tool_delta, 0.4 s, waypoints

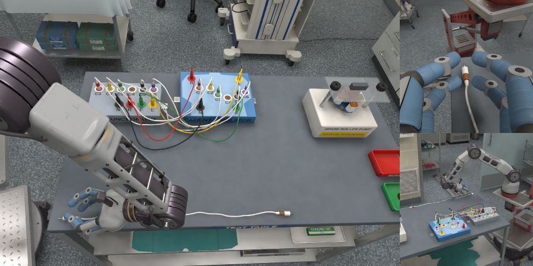R -251 709 214, -92 39 5, 5 0 100, 13, tips 18 -14 147, 18 15 147, -18 15 147, -18 -15 146. Base. Camera 767, 6 84 55, 100 -8 0

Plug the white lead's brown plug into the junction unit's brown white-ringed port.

R487499507499502500501i500500500m500500500r500500500 B500500500
